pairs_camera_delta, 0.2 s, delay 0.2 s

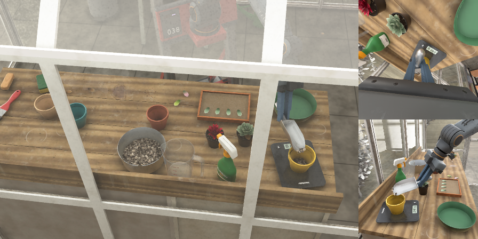R 398 -5 1757, 0 95 32, 91 -13 39, 17. Camera 1522, -4 -64 -77

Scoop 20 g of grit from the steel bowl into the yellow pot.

position x=+43 y=-5 z=+20 rotation rx=-5.7 ry=+25.3 rz=+0.7 grip=-17
